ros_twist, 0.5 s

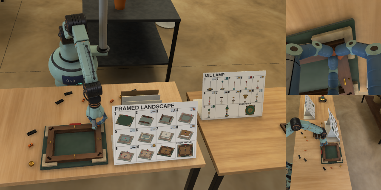R 553 130 33, 3 3 -100, 70 71 5, 7, tips 0 -10 132, 11 6 132, -11 6 132. Base. Camera 1615 107 1221, -72 18 -67, 17 98 8

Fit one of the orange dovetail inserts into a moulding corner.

twist: {linear: {x: 0.000, y: 0.000, z: 0.000}, angular: {x: 0.00, y: 0.00, z: 0.00}}
gripper: {position: 0.011}
thumb: {thumb_x: 0.000, thumb_y: -0.012, thumb_z: 0.003}
index: {index_x: 0.030, index_y: 0.007, index_z: 0.016}
middle: {middle_x: -0.028, middle_y: 0.009, middle_z: 0.019}
cmd_vel: {linear: {x: 0.000, y: 0.000}, angular: {z: 0.000}}
